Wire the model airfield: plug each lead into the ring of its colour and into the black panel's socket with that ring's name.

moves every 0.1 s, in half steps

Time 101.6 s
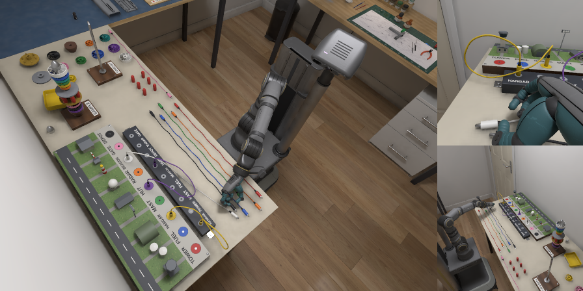C557 R548738340524577440408500462011t515523591i515556592m505537562e585695454

R505528472
R507540464
R507542467
R503538476
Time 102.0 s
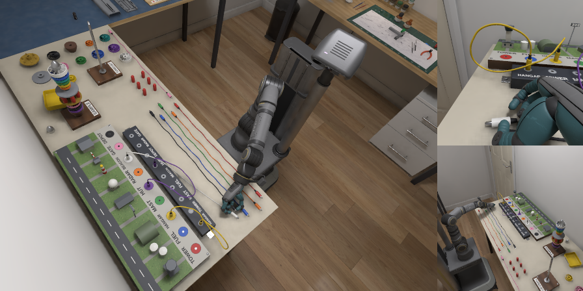C557 R550745334524577441407500462011t515523591i515556592m505537562e582695449

R503532486502498499500i500499499
R499520496502484499500
R499510498502472499500
R496502501500462500500t500501500i500499500
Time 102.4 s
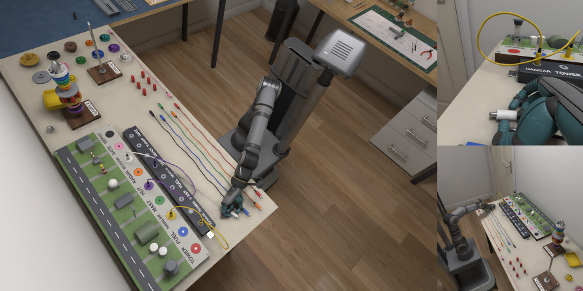C557 R550749333531577444412501453011t515523591i515556591m505537562e579695447

R494500499500458500500i499500500
R496498498497456499500t500502499i500498499
R498498497497456499500t500503499i501497499m500500497
R498498497497456499500t500504499i501496499
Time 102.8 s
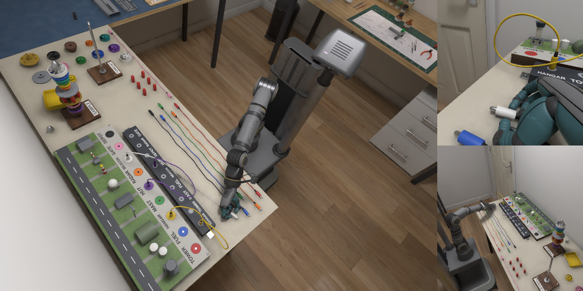C557 R550749333544577454427501432007t515525590i515553591m505537560e576695445

R498498497498458501500t500504499m500500497
R499504498498470501500i500497499m500500497
R500508500t499498501i499502501m500500504
hold
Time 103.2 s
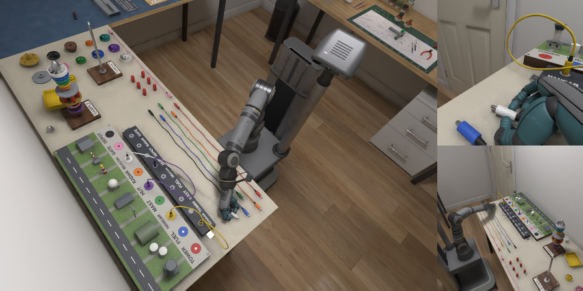C557 R550749333551577461439500421004t515528589i515552590m505536559e572696442

Rt499496502
Ri499502501m500500503
Rt500501501i500499501
Rt500503501i501496501m500500501
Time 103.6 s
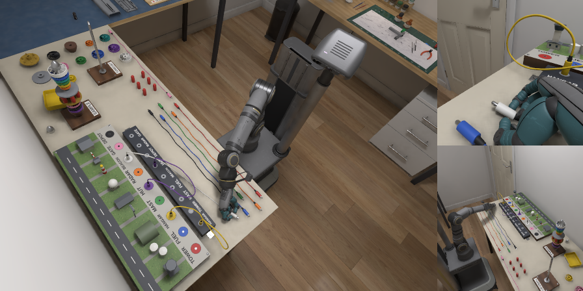C557 R550749333551577461439500421005t515526591i515553591m505536562e572696442

Rt500504500
Ri500499500
Rt499501500i499501500
Rt499500499i500497499
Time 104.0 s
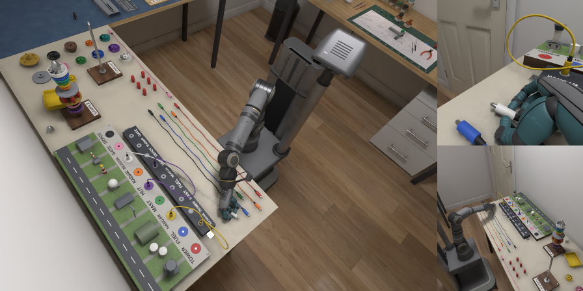C557 R550749333551577461439500421002t515529591i515551592m505536562e572696442

Rt500502498i501495498m500500498
Rm500500497
Rt500503498i501495498
Ri500496499m500500497
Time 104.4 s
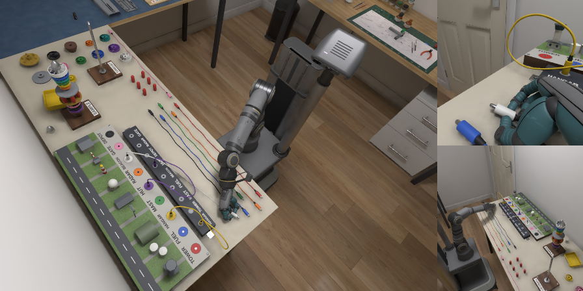C557 R550749333551577461439500421001t516529589i516549591m505536559e572696442

hold
Rt500504499m500500497
hold
hold
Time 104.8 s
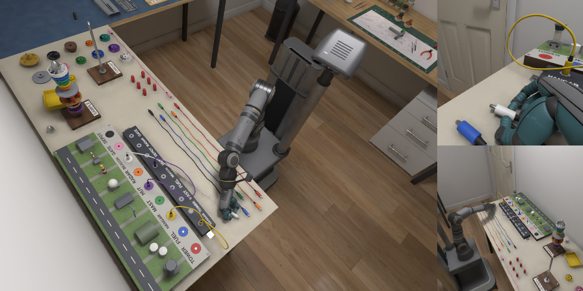C557 R550749333551577461439500421001t515529590i515549591m506536556e572696442

R498484501t500506498i501494498m500501498
R497464502504500502500t500508497i501493497
R489440505508500512500t500507497m500501498
R482430510512500521500t501504499i501496498
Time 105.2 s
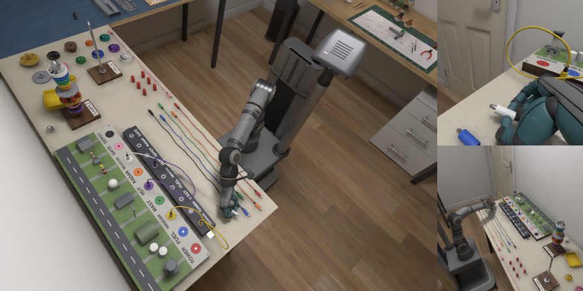C557 R549743333548580463439500420001t515529590i515549591m506537554e573696443

R476424514517498529500t501503499
R471420515519498535500
R466422518521498539500m500500501
R461426521522500540500
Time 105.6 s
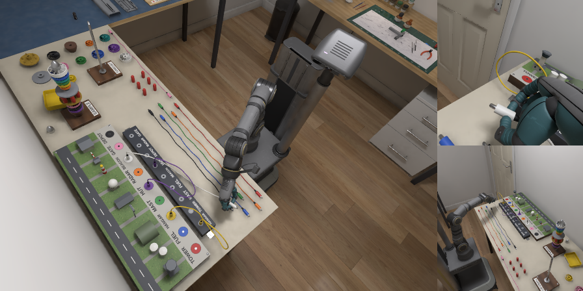C557 R544730337530592474441496420002t515529590i516549591m506537554e574695444

R453436527522500540500
R445446530523500542500
R437460532525498541500
R432468536524498539500
